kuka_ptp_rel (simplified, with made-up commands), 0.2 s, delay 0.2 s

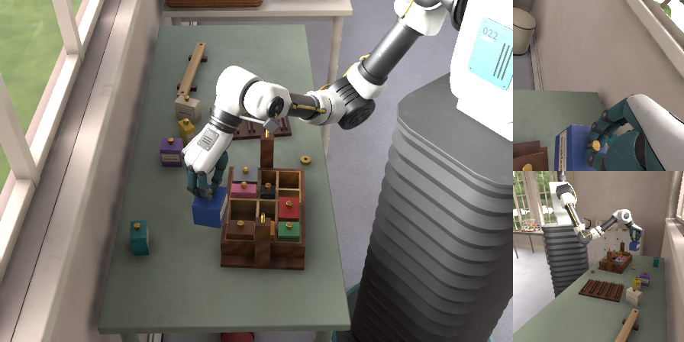R joints 13 18 111 23 -84 -4, 496 -288 189, 5 0 -100, 98 21 5, 7, tips 15 35 124, 24 57 126, 7 57 125, -10 42 57, -22 42 52. Torso joints 427. Base. Camera 899 412 1030, -43 -57 -70, -80 60 0

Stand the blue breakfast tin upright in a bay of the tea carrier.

PTP_REL {A1 -7.49, A2 4.89, A3 2.44, A4 3.38, A5 6.18, A6 0.06}
GRIP(0.0)
